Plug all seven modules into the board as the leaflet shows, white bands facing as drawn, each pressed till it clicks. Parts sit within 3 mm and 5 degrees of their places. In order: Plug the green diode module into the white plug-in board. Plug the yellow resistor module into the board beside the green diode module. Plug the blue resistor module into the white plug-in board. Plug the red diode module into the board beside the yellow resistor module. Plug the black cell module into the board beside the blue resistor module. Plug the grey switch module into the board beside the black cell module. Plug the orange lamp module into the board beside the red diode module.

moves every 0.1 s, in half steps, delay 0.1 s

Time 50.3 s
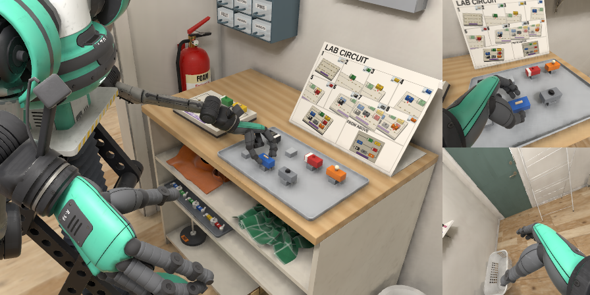C534 R483589339576552540532523408096t515488623i521606624m504606625r487607622l472604602e398624379 L527683510535585461422504438042t515481624i524424625m506424625r490460566l479461559e409627531

Li500499500
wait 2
Lt500494500i500505500m500506500
Lt500488500i500511500m500512500
Lt500488500i500512500m500512500
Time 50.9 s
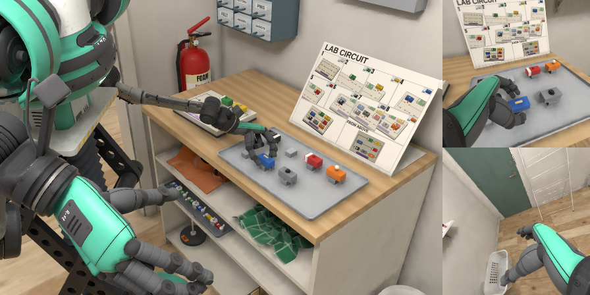C534 R483589339576552540532523408096t515488623i521606624m504606625r487607622l472604602e398624379 L527683510535585461422504438039t515481624i524426625m506427626r490460566l479461560e409627531

Lt500489500i500512500m500513500
Lt500490500m500506500
Lt500496498i499501499m500502498
Lt501488496i499503498m499504497r500500497l500500498
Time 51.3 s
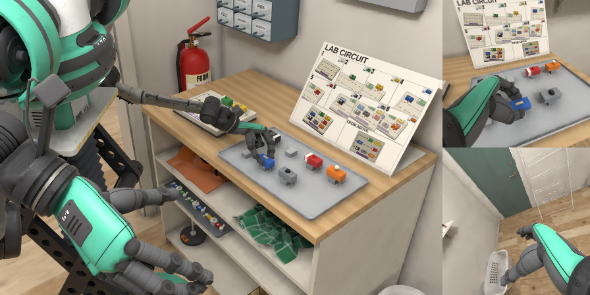C534 R483589339576552540532523408096t515488623i521606624m504606625r487607622l472604602e398624379 L527683510535585461422504438022t515473626i524436626m507436627r490460566l479461560e409627531

L500502500t502481493i498507497m499508495l501500497
L500486500t502480494i499509497m499509496r500500497
L500462500i499511497m500511496r500500497l501499497
L497434505r500500497
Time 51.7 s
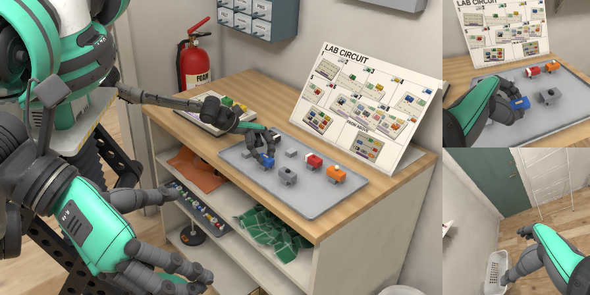C534 R483589339576552540532523408096t515488623i521606624m504606625r487607622l472604602e398624379 L527682510535585461422504438021t515471624i524435625m506436625r490460563l479461557e408626531

L492414512r500500497l500500498
L481420536t501480494i498510497r500500497l500500498e480480547
L467444566e466468564
L455472591r500499497l500499498e453458571
